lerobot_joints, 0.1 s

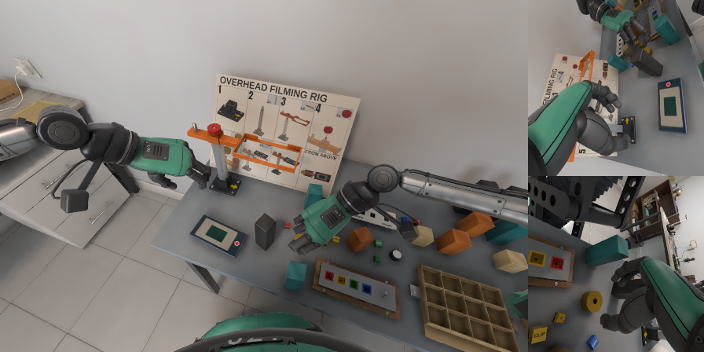R joints 46 70 -69 123 101 -55 -97, 316 -134 76, 27 21 -94, -60 80 1, 57, tips 15 11 124, 24 83 126, 6 83 125, -10 40 66, -21 40 59. L joints 83 71 -88 124 98 -47 -47, 410 135 192, 25 -2 -97, -3 100 -3, 46, tips 15 -16 124, 23 -78 125, 6 -77 125, -10 -40 66, -21 -39 60. Torso joints 285. Base. Head -5 46. Camera 115 -7 565, 63 -6 -77, -9 -100 1
{"right_j1.pos": 45.8, "right_j2.pos": 70.0, "right_j3.pos": -68.8, "right_j4.pos": 122.7, "right_j5.pos": 101.4, "right_j6.pos": -54.7, "right_j7.pos": -96.9, "right_grip.pos": 59, "right_thumb_x.pos": 14.9, "right_thumb_y.pos": 10.6, "right_thumb_z.pos": 124.3, "right_index_x.pos": 23.5, "right_index_y.pos": 82.6, "right_index_z.pos": 125.7, "right_middle_x.pos": 6.3, "right_middle_y.pos": 82.7, "right_middle_z.pos": 125.4, "right_ring_x.pos": -9.8, "right_ring_y.pos": 40.2, "right_ring_z.pos": 65.8, "right_little_x.pos": -21.1, "right_little_y.pos": 39.5, "right_little_z.pos": 59.0, "left_j1.pos": 83.4, "left_j2.pos": 71.1, "left_j3.pos": -87.5, "left_j4.pos": 124.1, "left_j5.pos": 98.2, "left_j6.pos": -46.8, "left_j7.pos": -46.9, "left_grip.pos": 48, "left_thumb_x.pos": 15.2, "left_thumb_y.pos": -16.3, "left_thumb_z.pos": 124.4, "left_index_x.pos": 23.5, "left_index_y.pos": -77.7, "left_index_z.pos": 125.3, "left_middle_x.pos": 6.3, "left_middle_y.pos": -77.5, "left_middle_z.pos": 125.2, "left_ring_x.pos": -9.7, "left_ring_y.pos": -40.0, "left_ring_z.pos": 66.1, "left_little_x.pos": -21.4, "left_little_y.pos": -38.7, "left_little_z.pos": 59.9, "t1.pos": 285.5, "forward.pos": 0.0, "left.pos": 0.0, "turn_left.pos": 0.0, "pan.pos": -5.1, "tilt.pos": 46.1}

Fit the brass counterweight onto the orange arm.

{"right_j1.pos": 45.0, "right_j2.pos": 69.3, "right_j3.pos": -69.3, "right_j4.pos": 121.6, "right_j5.pos": 100.6, "right_j6.pos": -53.9, "right_j7.pos": -97.7, "right_grip.pos": 59, "right_thumb_x.pos": 15.0, "right_thumb_y.pos": 10.6, "right_thumb_z.pos": 124.3, "right_index_x.pos": 23.5, "right_index_y.pos": 82.8, "right_index_z.pos": 125.7, "right_middle_x.pos": 6.3, "right_middle_y.pos": 82.6, "right_middle_z.pos": 125.4, "right_ring_x.pos": -9.9, "right_ring_y.pos": 40.1, "right_ring_z.pos": 65.2, "right_little_x.pos": -20.8, "right_little_y.pos": 39.5, "right_little_z.pos": 59.0, "left_j1.pos": 78.6, "left_j2.pos": 74.6, "left_j3.pos": -88.6, "left_j4.pos": 122.3, "left_j5.pos": 98.7, "left_j6.pos": -41.7, "left_j7.pos": -56.3, "left_grip.pos": 48, "left_thumb_x.pos": 15.2, "left_thumb_y.pos": -16.6, "left_thumb_z.pos": 124.4, "left_index_x.pos": 23.5, "left_index_y.pos": -78.5, "left_index_z.pos": 125.1, "left_middle_x.pos": 6.1, "left_middle_y.pos": -77.4, "left_middle_z.pos": 125.1, "left_ring_x.pos": -9.7, "left_ring_y.pos": -39.9, "left_ring_z.pos": 66.0, "left_little_x.pos": -21.2, "left_little_y.pos": -38.7, "left_little_z.pos": 60.0, "t1.pos": 285.5, "forward.pos": 0.0, "left.pos": 0.0, "turn_left.pos": 0.0, "pan.pos": -5.1, "tilt.pos": 46.1}
